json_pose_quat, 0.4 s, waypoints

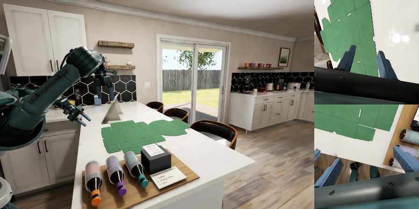R 460 -212 342, 13 -3 -99, -14 -99 1, 110. L 496 40 140, 40 -59 -70, -28 65 -70, 46. Base. Camera -129 -878 466, 86 47 -20, 48 -88 -1
{"right": {"position": [0.460, -0.212, 0.342], "rotation": [0.009, 0.995, -0.070, 0.068], "gripper": 0.110}, "left": {"position": [0.496, 0.040, 0.140], "rotation": [0.136, -0.211, 0.899, -0.360], "gripper": 0.046}, "base": [0.000, 0.000, 0.000]}

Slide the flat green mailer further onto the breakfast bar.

{"right": {"position": [0.546, -0.197, 0.290], "rotation": [0.020, 0.986, -0.092, 0.140]}, "left": {"position": [0.403, 0.050, 0.138], "rotation": [0.148, 0.071, 0.901, -0.402]}}
